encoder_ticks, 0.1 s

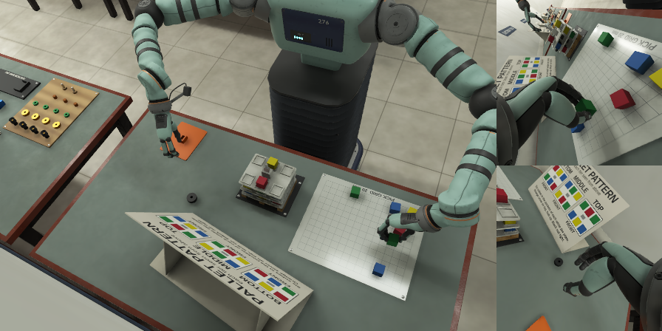R joints 66 76 -54 105 94 -60 46, 560 -248 150, -5 14 -99, 94 33 0, 38, tips 12 13 105, 18 64 105, 3 64 105. L joints 50 73 -44 72 140 -77 -69, 548 396 59, 21 3 -98, -12 99 1, 19, tips 12 -25 104, 17 -56 105, 3 -57 105. Torso joints 205. Base. Camera 1018 314 1008, -46 -32 -83, -44 89 -11
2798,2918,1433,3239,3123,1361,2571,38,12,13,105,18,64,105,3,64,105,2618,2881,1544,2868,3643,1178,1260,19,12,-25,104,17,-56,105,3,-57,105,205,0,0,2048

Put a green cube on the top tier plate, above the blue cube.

2798,2917,1433,3238,3123,1361,2571,39,13,13,105,18,65,105,3,64,105,2621,2909,1529,2983,3554,1304,1396,4,15,-49,94,17,-39,99,3,-50,102,205,0,0,2048
